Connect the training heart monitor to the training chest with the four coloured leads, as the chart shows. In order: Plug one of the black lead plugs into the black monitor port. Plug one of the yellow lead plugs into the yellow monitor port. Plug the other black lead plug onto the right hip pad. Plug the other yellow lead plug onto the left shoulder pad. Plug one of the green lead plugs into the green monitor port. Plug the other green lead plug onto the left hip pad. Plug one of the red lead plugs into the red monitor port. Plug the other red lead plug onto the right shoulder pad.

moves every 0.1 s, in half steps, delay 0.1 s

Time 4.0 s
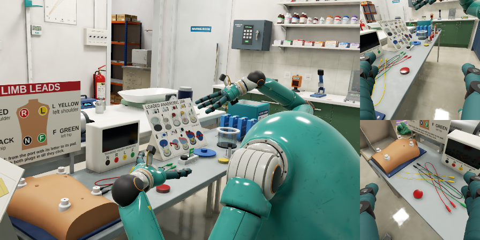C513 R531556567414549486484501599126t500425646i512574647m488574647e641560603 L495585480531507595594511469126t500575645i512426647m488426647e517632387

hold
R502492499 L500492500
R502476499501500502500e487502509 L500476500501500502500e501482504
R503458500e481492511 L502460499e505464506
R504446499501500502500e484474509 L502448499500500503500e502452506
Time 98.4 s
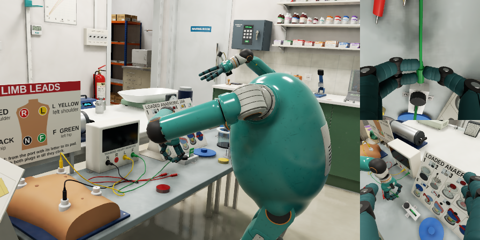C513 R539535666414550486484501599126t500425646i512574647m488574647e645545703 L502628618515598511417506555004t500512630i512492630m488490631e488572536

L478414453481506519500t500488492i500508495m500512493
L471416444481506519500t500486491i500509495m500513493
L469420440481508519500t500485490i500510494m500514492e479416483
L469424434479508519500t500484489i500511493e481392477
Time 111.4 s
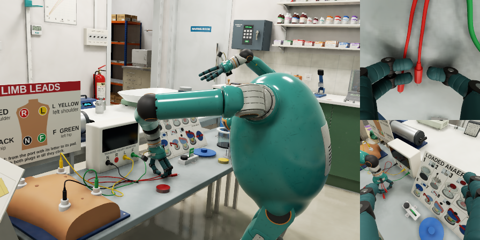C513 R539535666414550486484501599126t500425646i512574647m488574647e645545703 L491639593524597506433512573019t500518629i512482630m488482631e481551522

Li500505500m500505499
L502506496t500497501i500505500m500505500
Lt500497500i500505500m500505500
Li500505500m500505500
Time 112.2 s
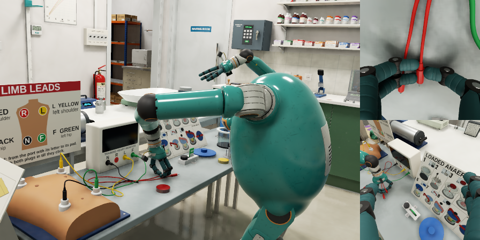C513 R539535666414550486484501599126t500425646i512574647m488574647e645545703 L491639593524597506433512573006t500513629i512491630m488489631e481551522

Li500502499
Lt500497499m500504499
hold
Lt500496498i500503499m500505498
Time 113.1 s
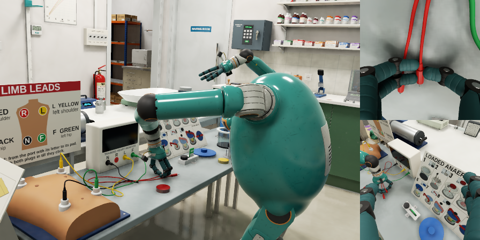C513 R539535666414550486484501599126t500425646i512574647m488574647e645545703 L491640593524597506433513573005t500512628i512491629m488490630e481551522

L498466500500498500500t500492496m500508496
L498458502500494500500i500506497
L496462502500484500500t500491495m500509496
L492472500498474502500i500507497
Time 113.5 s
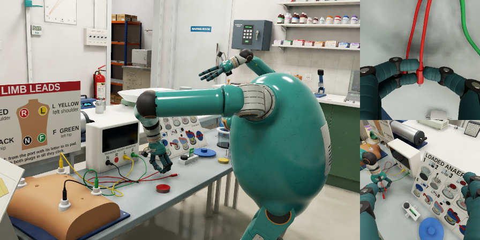C513 R539535666414550486484501599126t500425646i512574647m488574647e645545703 L491633593524597506431512571005t500512629i512491630m488490631e481548520

L488478497498468502500e499476486
L486478499500466502500t500489494i500508496m500510495
L482482499500464504500
L480484501500464504500
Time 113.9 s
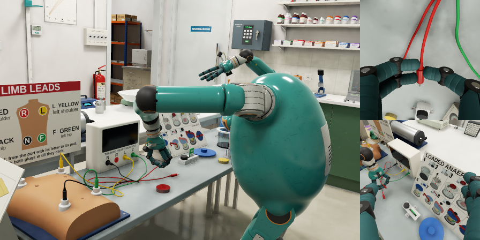C513 R538535666414550486484501599126t500425646i512574647m488574647e645545703 L488628593521597511417512554004t500512629i512492630m488490631e480543517

L478488501500464502500
L476490501500464502500
L476492499500464504500
L476492499500464504500
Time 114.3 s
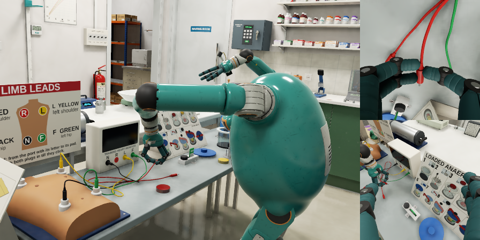C513 R539535666414550486484501599126t500425646i512574647m488574647e645545703 L483625593515598516405510529004t500512630i512492630m488490631e481541514

L474494501500464504500e500486496
L472496501500464504500
L472496501500464504500
L472498501500464504500
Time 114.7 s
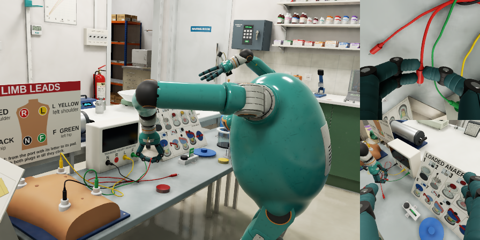C513 R539535666414550486484501599126t500425646i512574647m488574647e645545703 L478623593507598519400507502004t500512630i512492630m488490631e481538513

L470500502500464504500
L470500502500464502500
L470502504500464502500
L470502504500464504500
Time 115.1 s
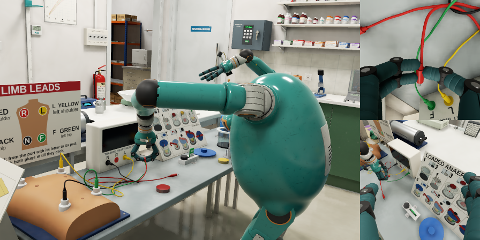C513 R539535666414550486484501599126t500425646i512574647m488574647e645545703 L471623594500598520403505475004t500512630i512492630m488490631e481538513

L470504504500464504500
L468506504500464504500e499496518
L466508506498464504500
L466508508500464504500
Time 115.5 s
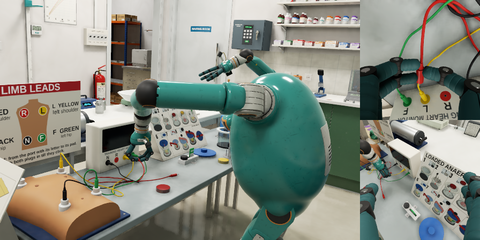C513 R539535666414550486484501599126t500425646i512574647m488574647e645545703 L464624595492598519414503449004t500512630i512492630m488490631e480538515

L468514508500464504500
L465514510500466504500
L469514512500470502500
L473516511500476502500
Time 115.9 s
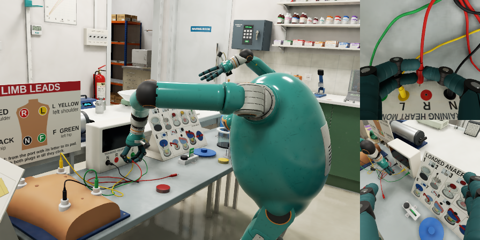C513 R538535666414550486484501599126t500425646i512574647m488574647e645545703 L456626596484598516431500428004t500512630i512492630m488490631e480540520

L475518513500486502500
L477518513500494502500
L488512507
L496504502
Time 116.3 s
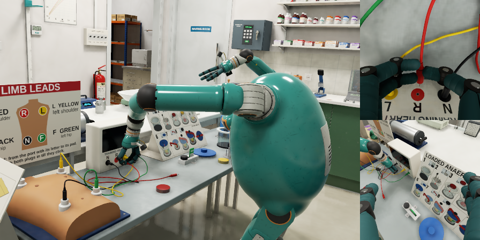C513 R539535666414550486484501599126t500425646i512574647m488574647e645545703 L450630599482597513440500420004t500512630i512492630m488490631e480543525

hold
hold
L496498504
L492494508
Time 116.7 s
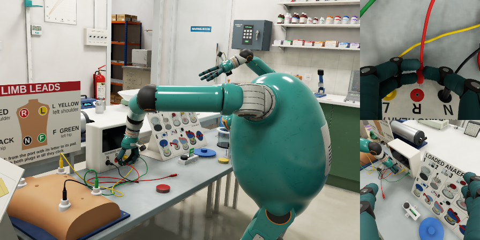C513 R539535666414550486484501599126t500425646i512574647m488574647e645545703 L450630599481597514440500420004t500512630i512492630m488490631e480544526

L491492512
L489494511
L489494509
L492496508
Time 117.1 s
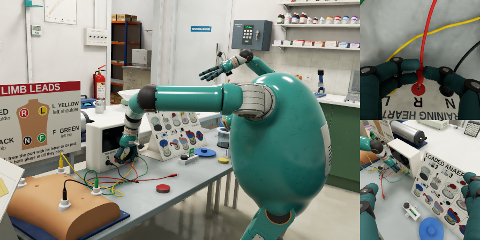C513 R539535666414550486484501599126t500425646i512574647m488574647e645545703 L448629602482597513440500420004t500512630i512492630m488490631e480544528

L494500508
L494502506
L494504504
L496504504
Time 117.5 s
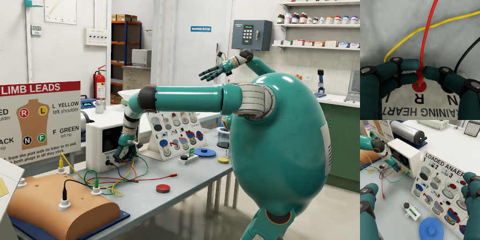C513 R539535666414550486484501599126t500425646i512574647m488574647e645545703 L446629603481597513440500420004t500512630i512492630m488490631e481545529

L496502504
L494500504
L494502504
L494500506
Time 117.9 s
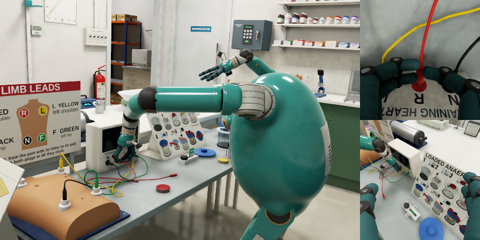C513 R539535666414550486484501599126t500425646i512574647m488574647e645545703 L445630604482597513440500420004t500512630i512492630m488490631e481545531

hold
L496498502500500500500t500488492i500509495m500512493
Lt500487491i500510495m500513493
Lt500485490i500511494m500514492
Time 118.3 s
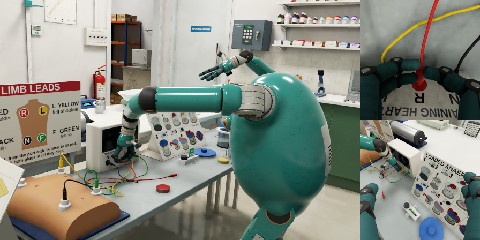C513 R539535666414550486484501599126t500425646i512574647m488574647e645545703 L445630604482597513440500420004t500512630i512492630m488490631e481546531

Lm500515492
Lt500484489
L496498504i500511493
L494498506
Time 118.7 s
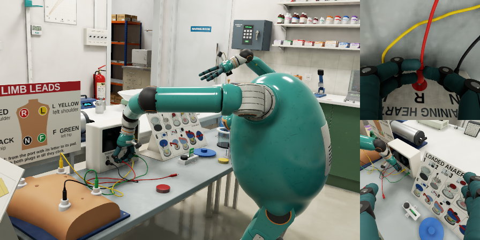C513 R539535666414550486484501599126t500425646i512574647m488574647e645545703 L445630604482597513440500420004t500512630i512493630m488490631e481546531

L490498507
L488498507
L490498507
L487498509
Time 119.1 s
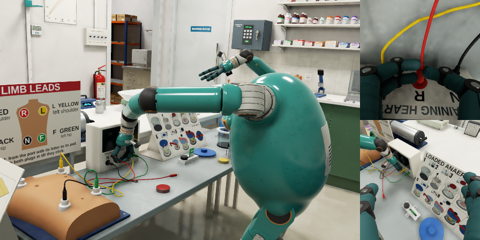C513 R539535666414550486484501599126t500425646i512574647m488574647e645545703 L444629605482597513440500420004t500512630i512493630m488490632e481546533

L485500509
L483498511
L483498513
hold
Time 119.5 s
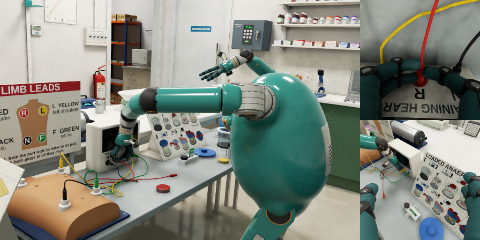C513 R539535666414550486484501599126t500425646i512574647m488574647e645545703 L442630606482598513440500420004t500512630i512493630m488490631e481547534

hold
hold
L492498506i500511493
L496498504t500489492i500506495m500510494
Lt500499497i500497499m500500498e500492504
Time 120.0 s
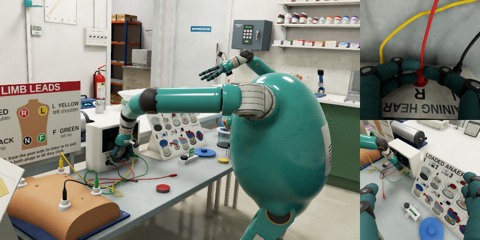C513 R539535666414550486484500599126t500425646i512574647m488574647e645545703 L442630606482597513440500420004t500512630i512493630m488490631e481547534

L496500504t500506499i500491500m500493499
L496498504t500507500i500490501m500492500
Li500490502
L500492500i500495501m500497500
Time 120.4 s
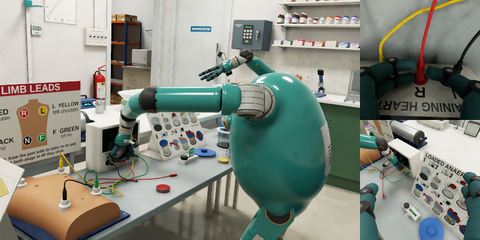C513 R539535666414550486484501599126t500425646i512574647m488574647e645545703 L442629607481597514440500420016t500518629i512485630m488484631e481546535

L502482498i500499500
L502462498t500499500
L504448498500502498500t500499500
L506446496500512498500
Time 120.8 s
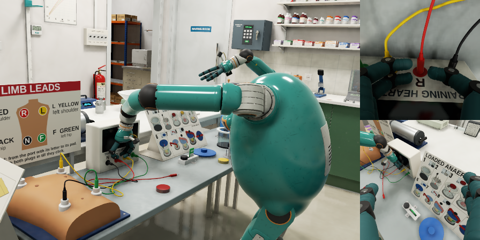C513 R538535666414550486484501599126t500425646i512574647m488574647e645545703 L442624606482597514440500420020t500519630i512482630m488482630e481544533

L512454495498524498500
L518462493500532498500
L524470491500536498500
L530480492500536498500e499482476
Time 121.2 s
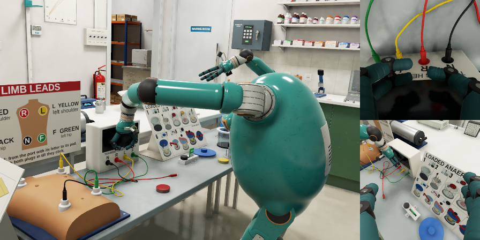C513 R538535666414550486484501599126t500425646i512574647m488574647e645545703 L445614605486598516426500433019t500518630i512482630m488482630e481538529

L532484492500536498500
L535488490500538498500
L539492490500538498500
L539494490500538498500
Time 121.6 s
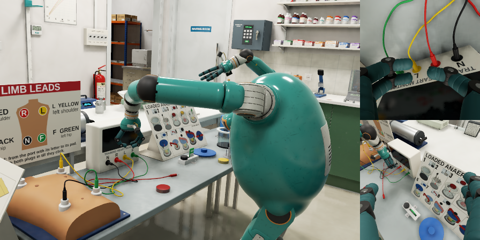C513 R539535666414550486484501599126t500425646i512574647m488574647e645545703 L453611603492598519410501457019t500518630i512482630m488482630e480536523

L541496490500538496500
L541498490500536496500
L543500490500536498500
L543502490500536498500e501496486
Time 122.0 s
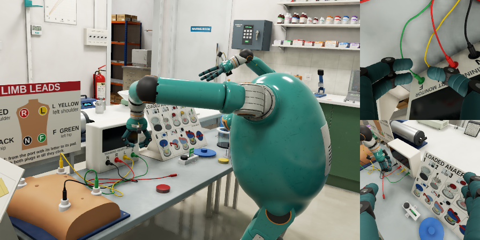C513 R538535666414550486484501599126t500425646i512574647m488574647e645545703 L462610601499598521401503483019t500518630i512482630m488482630e480536519

L543504490500538498500e501496490
L543506490500538498500e501500490
L543506490500536498500
L543508490500536496500
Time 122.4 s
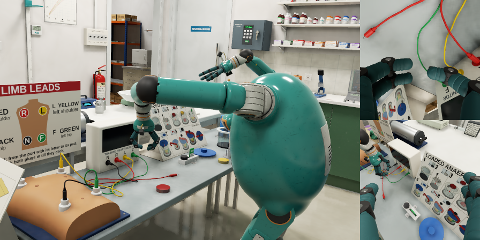C513 R539535666414550486484501599126t500425646i512574647m488574647e645545703 L472611599506598520401504512019t500518630i512482630m488482630e481535516

L545510490500538496500
L545514490500538498500
L544514492500536498500
L542516492500536498500
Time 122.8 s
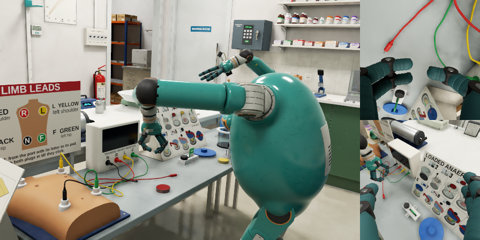C513 R538535666414550486484501599126t500425646i512574647m488574647e645545703 L482614596513598517408505539019t500518630i512482630m488482630e481537514

L542518492500538498500
L543520490500538498500e500506506
L540522492500536498500
L538524492500536498500
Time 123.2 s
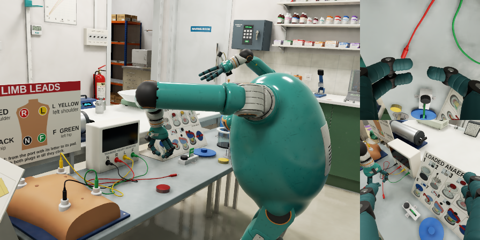C513 R538535666414550486484501599126t500425646i512574647m488574647e645545703 L491618594518598513423506563019t500518630i512482630m488482630e480539515

L536530492500536498500
L530530494500532498500
L522530495500526498500
L514532499500516498500
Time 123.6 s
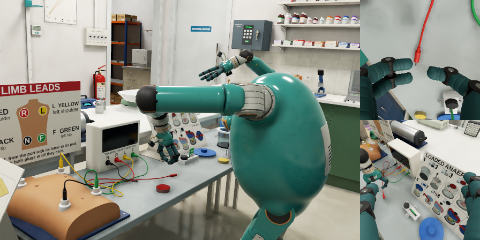C513 R538535666414550486484501599126t500425646i512574647m488574647e645545703 L498624593522597507441507581019t500518630i512482630m488482630e480543517

L510532499
L504520498500502500500
hold
hold
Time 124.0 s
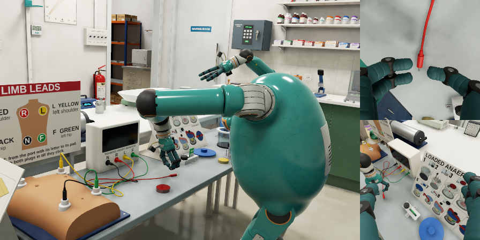C513 R538535666414550486484501599126t500425646i512574647m488574647e645545703 L500629593523597506446507584019t500518630i512482630m488482630e481547519

hold
L502508500
L504516502500502500500
L506522502500504500500
L506524502500504500500
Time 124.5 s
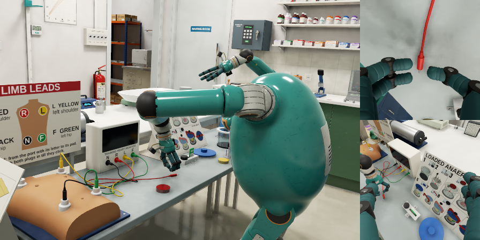C513 R538535666414550486484501599126t500425646i512574647m488574647e645545703 L501632593523597506447508584019t500518630i512482630m488482630e481548519

L504528502500504500500e501510512
L504528502
L502524500
L500520500
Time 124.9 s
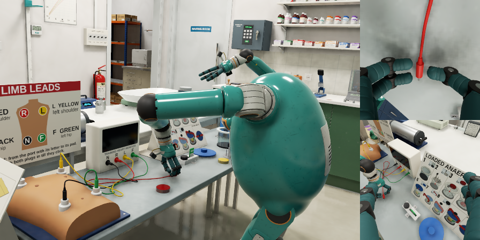C513 R539535666414550486484501599126t500425646i512574647m488574647e645545703 L502638593523597505449508586019t500518630i512482630m488482630e481551521

L500512500
L500508500
hold
Li500500501
Lt500501501
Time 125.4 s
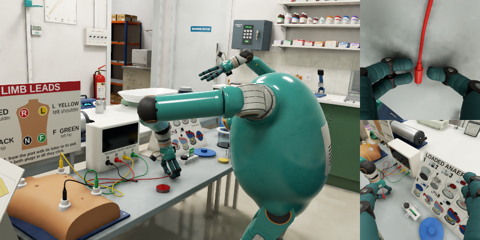C513 R539535666414550486484501599126t500425646i512574647m488574647e645545703 L502640593523597505449507586018t500518629i512482630m488482630e481553522

hold
Lt500497501i500503501m500504500
Lt500496501i500504501m500505500
L500502498i500504501m500505500
Lt500497500i500504501m500505500
Lt500497500i500504501m500505500
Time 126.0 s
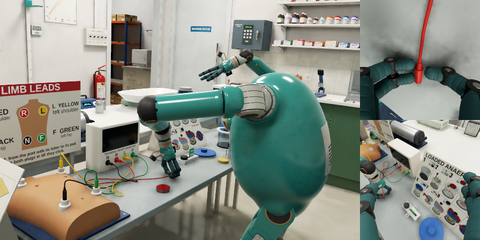C513 R539535666414550486484501599126t500425646i512574647m488574647e645545703 L502640593523597505449507586011t500514629i512486630m488486630e481553522

Lt500497500i500504501m500505500
Lt500502500i500504501m500499500
Li500501501m500499500
Lt500495497i500503499m500505498
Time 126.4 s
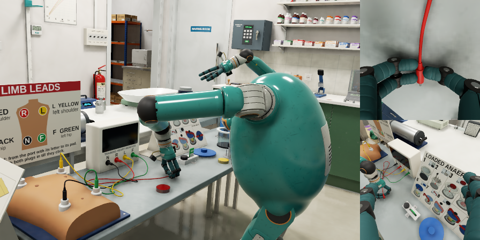C513 R539535666414550486484501599126t500425646i512574647m488574647e645545703 L502639593523597505449508586006t500513630i512490630m488490631e481553522

Lt500488493i500507496m500510495
L500502502t500485491i500510494m500513493
L500492500t500486491
L500480500t500486491i500510495m500514493
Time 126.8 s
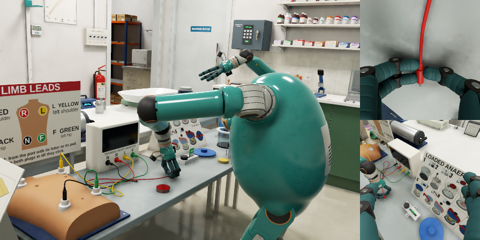C513 R539535666414550486484501599126t500425646i512574647m488574647e645545703 L502640593523597505449508586005t500512629i512491629m488490631e481553522

L500462502498500502500t500487491i500508495m500513493
L498448500496502506500t500489493i500506497m500511494
L488434491493502512500
L477424483491502520500
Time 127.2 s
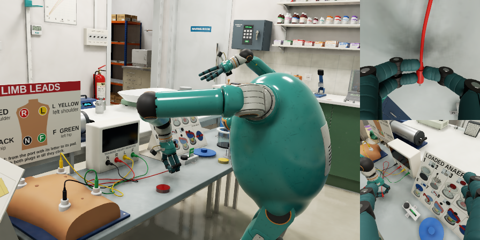C513 R539535666414550486484501599126t500425646i512574647m488574647e645545703 L501632593521598504449508586004t500512629i512492629m488490631e481548521

L463418474489504523500e501428490
L454416467489504523500t500488493i500507496e503426484
L448418461489502521500t500489493
L444424455489502521500t500488493
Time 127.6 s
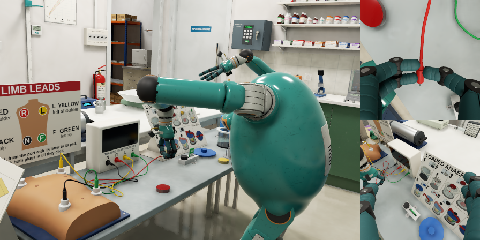C513 R539535666414550486484501599126t500425646i512574647m488574647e645544703 L494614588505600497450505586004t500512629i512492629m488490631e481534519

L438426453489504523500t500489493i500507497
L436432453489504523500t500488493m500512494
L433438450489502521500i500507496
L431440448487502521500i500507496m500511494
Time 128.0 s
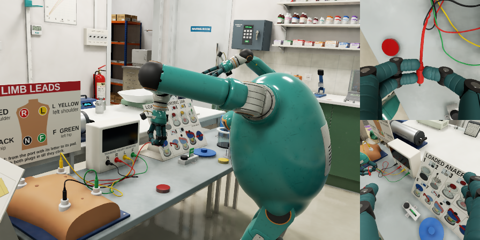C513 R539535666414550486484501599126t500425646i512574647m488574647e645545703 L480598577487599489451503587004t500512630i512492630m488490631e483523511

L429444446487504523500e516464467
L427450446489504523500t500488492i500508496m500512493
L425454444489504523500i500507496m500512494
L425458442489502523500
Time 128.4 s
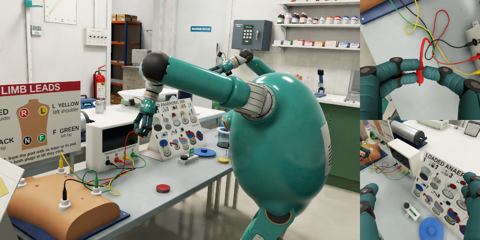C513 R539535666414550486484501599126t500425646i512574647m488574647e645545703 L464586565471594481452503588004t500512630i512492630m488490632e486516503

L423460442489502525500
L421464440489504525500
L419470440489504523500
L419476438489502523500e514496471
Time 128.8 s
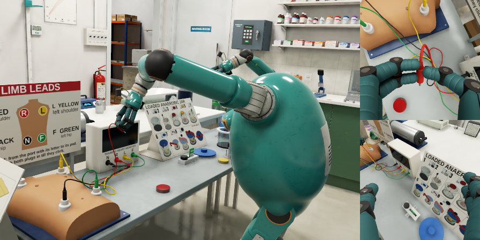C513 R539535666414550486484501599126t500425646i512574647m488574647e645545703 L447576552454585475454501589004t500512630i512492630m488490632e489514495

L419480438489502525500i500508496m500512493e513496473
L417482438489504525500t500486491i500509495m500513492
L417490438489504525500t500485489i500510494m500515491
L417496436489502525500t500484489i500511494
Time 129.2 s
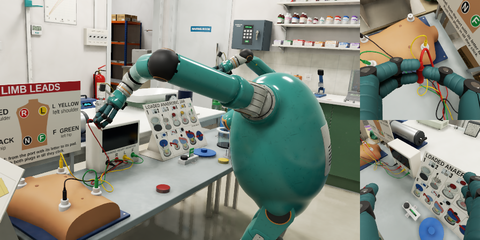C513 R539535666414550486484501599126t500425646i512574647m488574647e645545703 L428571539439573469455501589004t500512630i512492630m488490632e492514489

L417502436489502525500
L415508435489504525500
L415516435489504527500
L417524438489504527500
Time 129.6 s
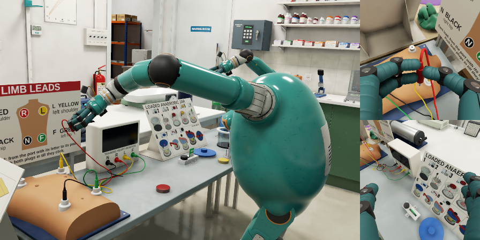C513 R539535666414550486484501599126t500425646i512574647m488574647e645545703 L409571524427558465457501590004t500512630i512492630m488490632e493518485

L421534440489504527500
L423542442489504527500e485536511
L429556444489504525500e481544519
L436564453491504524500e479554525
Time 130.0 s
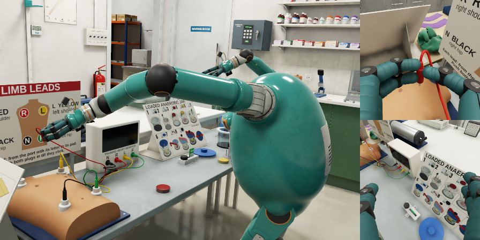C513 R539535666414550486484501599126t500425646i512574647m488574647e645545703 L391577510416539462459501591004t500512630i512492630m488490632e490525486

L452566463493504520500
L467562476495502514500
L483554487
L492540494t500485490i500510494m500514492
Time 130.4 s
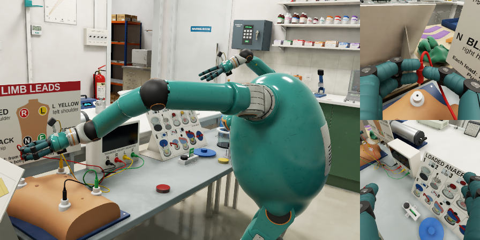C513 R538535666414550486484501599126t500425646i512574647m488574647e645545703 L380590502411524462461501592004t500512630i512492630m488490632e486537491

L496522496t500488492i500508495m500512493
hold
hold
hold
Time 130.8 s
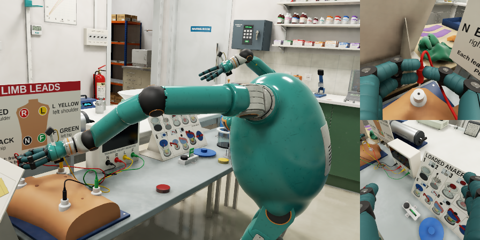C513 R539535666414550486484501599126t500425646i512574647m488574647e645545703 L379596501411524462461501592004t500512630i512492630m488490632e485541493

L502506502498500502500
L504510502
L506516502498500502500
L506516502496502502500
